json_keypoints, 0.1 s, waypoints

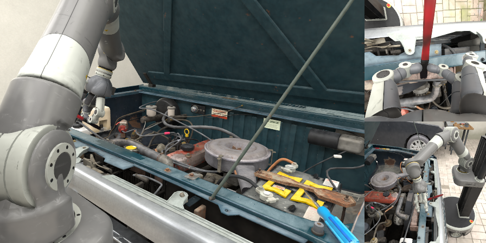R 431 473 977, -33 13 -94, 14 99 9, 10, tips 0 -19 158, 30 103 173, 0 14 161, -30 99 175. Camera -61 -403 1228, 74 62 -25, 65 -76 4
{"arm": {"points": [469.8, 456.8, 1089.0, 428.6, 457.7, 975.2, 433.0, 487.5, 977.9], "thumb": [0.0, -19.4, 158.4], "index": [30.3, 103.0, 173.4], "middle": [0.0, 14.1, 161.4], "ring": [-30.3, 99.1, 175.0]}}

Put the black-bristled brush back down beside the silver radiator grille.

{"arm": {"points": [437.1, 475.3, 1090.1, 431.1, 484.0, 970.1, 433.8, 503.6, 973.1], "thumb": [0.0, -6.4, 150.4], "index": [30.3, 107.8, 170.1], "middle": [0.0, -8.9, 145.4], "ring": [-30.3, 99.0, 175.1]}}
